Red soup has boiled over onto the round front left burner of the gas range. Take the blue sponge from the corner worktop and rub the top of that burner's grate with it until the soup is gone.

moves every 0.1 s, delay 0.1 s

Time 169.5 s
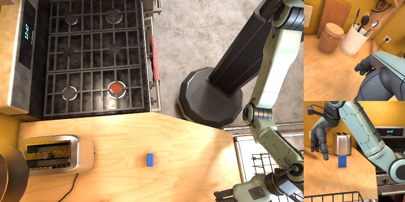C576 R579706211498600495410496457115t519487648i527625649m505626650r484626645e613714288

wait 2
Ri501500500m501500500r500488501
Ri502500500m502500500r500451492
Ri503500500m502500500r502430465
R500500500m502500500r503439437
Rr504471444
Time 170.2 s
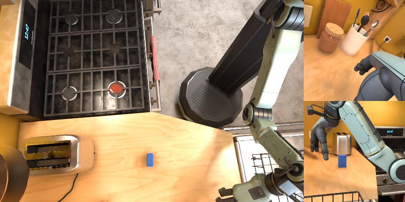C576 R579706211498600495410496457115t519487648i530625649m507626650r483564625e613714288

hold
Rr500500491
Ri500499500
R495500503t500504501i500494501m500496500
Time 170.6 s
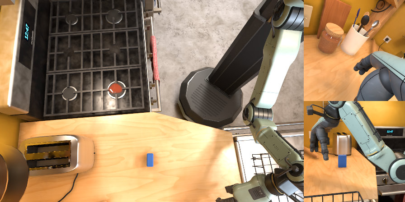C576 R579706211498600495410496457115t519487647i530625649m508626650r487549581e613714288

R488501506499501500500t500507501i500491501m500493500
R477503510498503499500t500510501i500489500m500490500
R467504515497505499500t500510500i500489500m500489500
R459504519496506499500t500510500i500490500m500489500
